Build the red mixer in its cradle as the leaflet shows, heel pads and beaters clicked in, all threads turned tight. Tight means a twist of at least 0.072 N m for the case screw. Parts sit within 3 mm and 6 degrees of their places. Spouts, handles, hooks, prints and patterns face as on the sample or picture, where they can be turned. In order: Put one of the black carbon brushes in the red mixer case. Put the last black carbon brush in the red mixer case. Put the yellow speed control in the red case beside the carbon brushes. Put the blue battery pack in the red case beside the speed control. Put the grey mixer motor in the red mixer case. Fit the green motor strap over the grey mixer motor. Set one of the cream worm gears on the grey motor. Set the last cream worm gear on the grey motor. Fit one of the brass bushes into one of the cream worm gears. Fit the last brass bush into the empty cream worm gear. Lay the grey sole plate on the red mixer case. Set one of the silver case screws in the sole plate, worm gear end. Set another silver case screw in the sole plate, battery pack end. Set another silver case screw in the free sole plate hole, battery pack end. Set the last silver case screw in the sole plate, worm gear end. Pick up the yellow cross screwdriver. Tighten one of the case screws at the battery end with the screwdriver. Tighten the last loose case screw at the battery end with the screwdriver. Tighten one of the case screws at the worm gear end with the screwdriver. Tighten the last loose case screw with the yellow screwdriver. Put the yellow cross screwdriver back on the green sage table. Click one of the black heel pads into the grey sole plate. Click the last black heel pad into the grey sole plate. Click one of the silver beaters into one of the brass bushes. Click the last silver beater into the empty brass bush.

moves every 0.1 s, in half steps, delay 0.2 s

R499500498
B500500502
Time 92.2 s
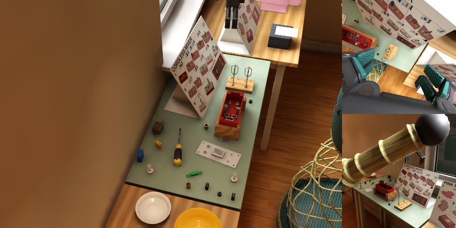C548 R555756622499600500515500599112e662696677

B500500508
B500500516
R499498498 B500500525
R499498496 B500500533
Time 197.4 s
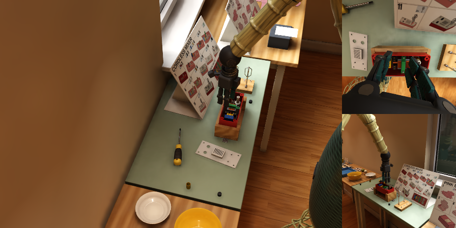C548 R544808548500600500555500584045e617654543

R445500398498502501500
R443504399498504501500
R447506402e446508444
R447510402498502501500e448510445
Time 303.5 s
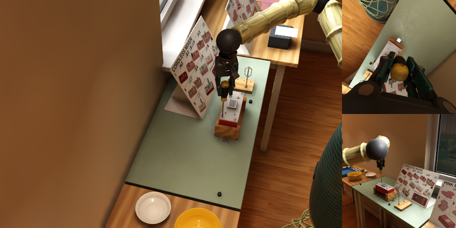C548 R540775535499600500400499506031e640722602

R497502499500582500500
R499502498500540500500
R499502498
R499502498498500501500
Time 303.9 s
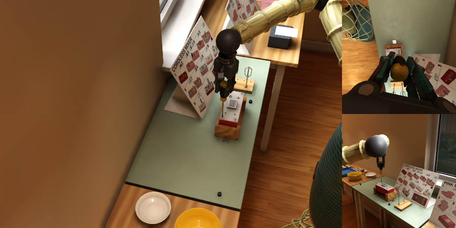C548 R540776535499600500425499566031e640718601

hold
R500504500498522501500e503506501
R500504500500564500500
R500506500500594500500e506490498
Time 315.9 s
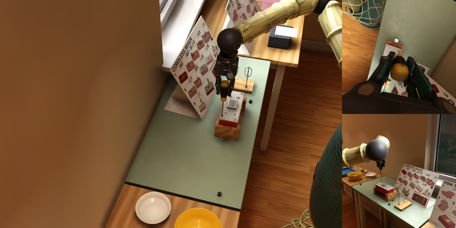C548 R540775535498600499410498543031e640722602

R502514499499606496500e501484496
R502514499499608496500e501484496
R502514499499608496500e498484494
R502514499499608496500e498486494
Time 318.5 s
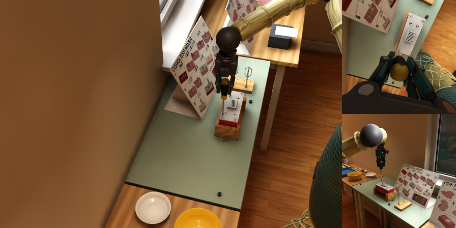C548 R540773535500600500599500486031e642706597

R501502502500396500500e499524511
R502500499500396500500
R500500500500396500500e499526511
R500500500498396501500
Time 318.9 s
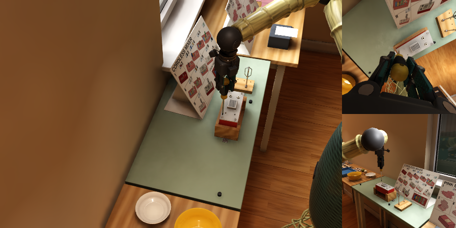C548 R540773535499600500586500551031e642709598

R501502502498398501500e501524508
R501500502501398502500
R502500499501396502500e501522508
R502502499500396500500
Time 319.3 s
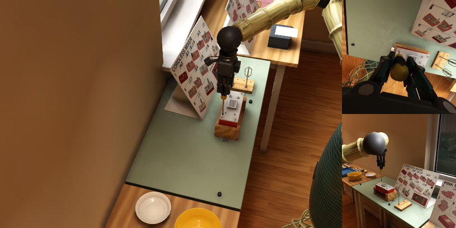C548 R541774536499600500517500598031e642715600

R501502502498398501500e498524507
R499502503498398501500
R500500500499396503500e500520506
R500500500501396502500
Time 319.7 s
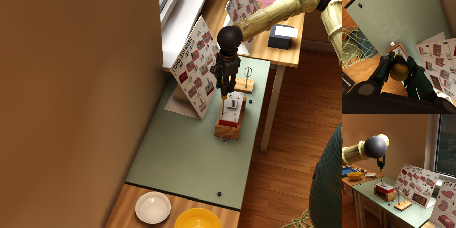C548 R541774537499600499444501583031e642720602

R500500500501396502500e496520506
R500502500498396501500
R498502501498398501500e495518504
R498500501500398500500
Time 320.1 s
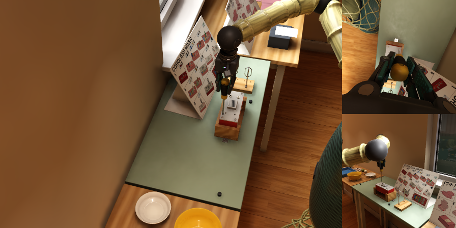C548 R541774537499600498402500520031e641724603

R500500500500396500500e492516503
R499500498498396501500
R499500498498396501500e495514504
R499498498499398503500
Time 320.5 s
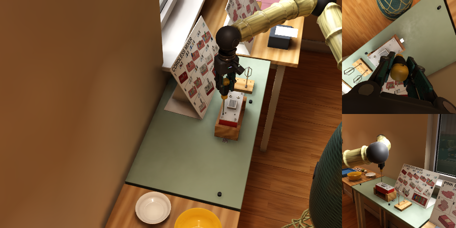C548 R541775537501600498416500446031e640727604

R499500498499398503500e492518503
R499500496500402500500
R499500498500434500500
R499500498500474500500
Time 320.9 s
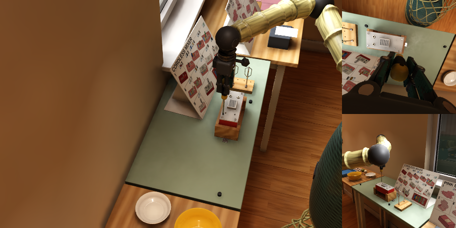C548 R541774537501600499475499403031e638730604

hold
hold
hold
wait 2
R501498497
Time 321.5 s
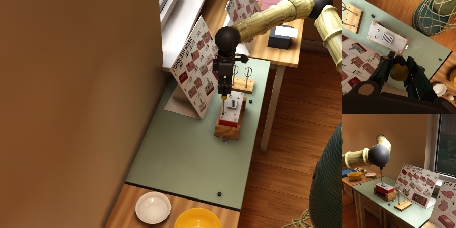C548 R540775537502600499486500401031e638730604

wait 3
R499500496
R496500495
R496500493
R495498491
R497500492
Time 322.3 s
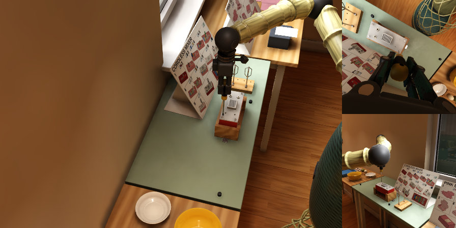C548 R540775536502600499486499401031e637730604

R498502494
R501504497
R500506500
R499498498
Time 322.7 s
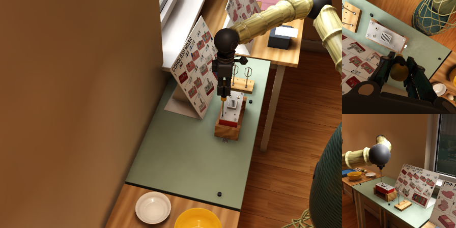C548 R540775535502600499486500401031e636729603

R499498498
hold
hold
hold
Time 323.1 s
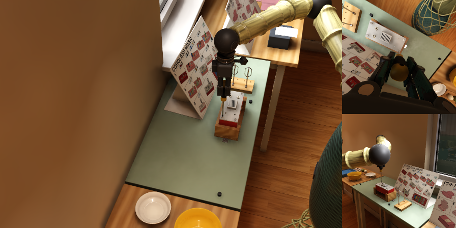C548 R540775535502600499486500401031e636729603

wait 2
R500496500
R500494500
R502494499
R503500497
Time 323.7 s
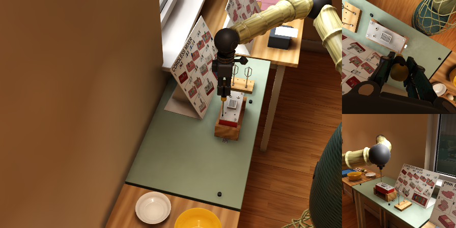C548 R540775535502600499486499401031e637729603

R503504497
R502504499
R500504500
R499506498
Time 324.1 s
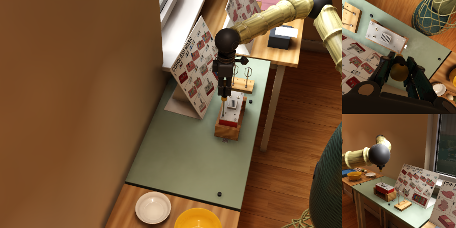C548 R540775535502600499486500401031e637729604

R499498498
hold
hold
hold
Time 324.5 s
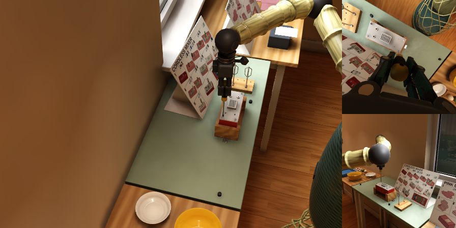C548 R540775535502600499486500401031e637729604

hold
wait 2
R499496498
R499492498
R496496499
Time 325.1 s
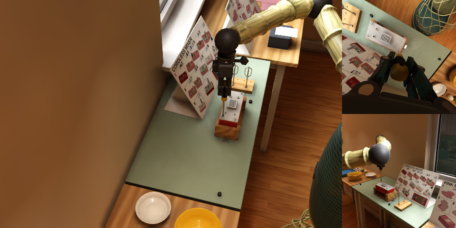C548 R540775535502600499486499401031e637729603

R494500500
R496504499
R499506498
R501506497
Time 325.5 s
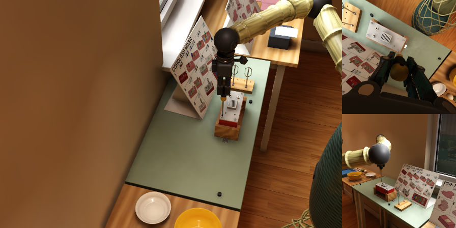C548 R539775535502600499486499401031e636729603

R500506500
R500498500
hold
hold
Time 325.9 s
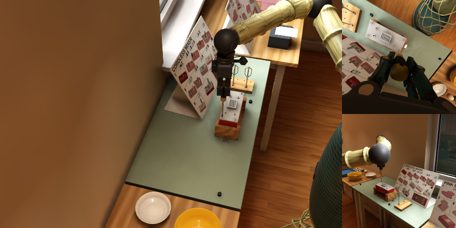C548 R539775535502600499486500401031e636729603

hold
hold
hold
R500502500500542500500
R502504499500586500500e508492499
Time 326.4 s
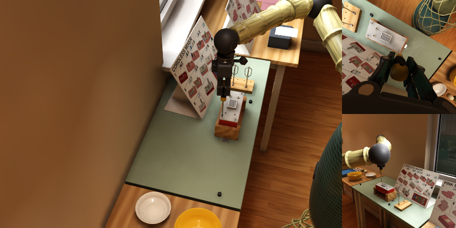C548 R539775535502600499486500401031e637729603

R502502499500604500500
R501502497500604500500e508488497
R499502498500604500500
R499502498500604500500e508490499
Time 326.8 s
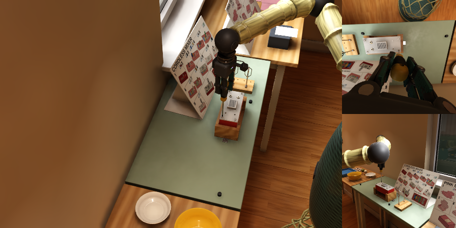C548 R540776536501600499432500426031e638727603

R502502499500604500500
R502502499500604500500e508494499
R502502499500604500500
R499502498500604500500
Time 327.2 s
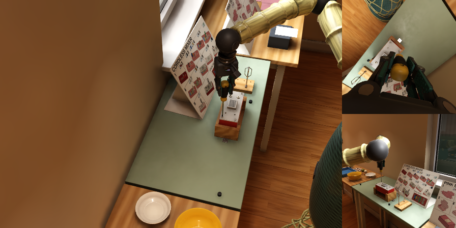C548 R540776535500600499400500494031e639723603

R499502498500606500500e505484496
R501500497500582500500
R501500497500540500500
R499500498
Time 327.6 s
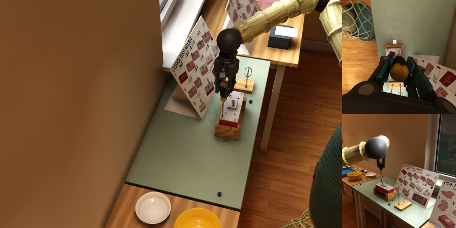C548 R540776535499600499424500565031e641720602

hold
hold
R501502497501542502500e502500499
R501506497501586502500
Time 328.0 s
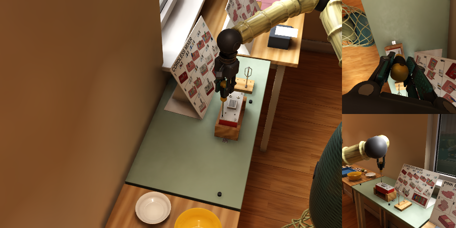C548 R540776535499600499431500572031e641719602

R501506497500604500500e503484495
R499506498500606500500
R499506498499606498500e497482492
R499506498499606498500
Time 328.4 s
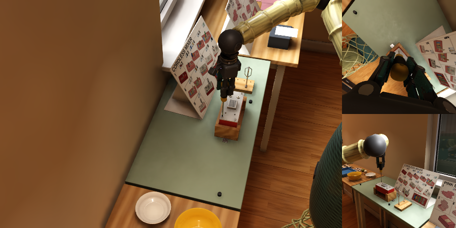C548 R541776535498600501493499600031e642716601

R499506498500606500500e497482492
R499506498500606500500
R497506499499604498500e493482492
R497506499499604498500
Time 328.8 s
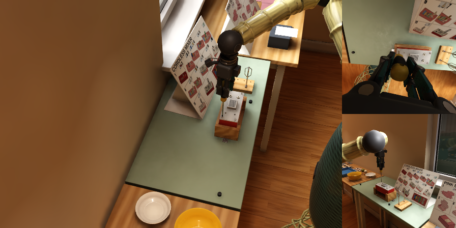C548 R540776535498600502558500582031e642712599

R497506499500606500500e497482491
R497506499500606500500
R498506501500606500500e497482491
R498506501500592500500
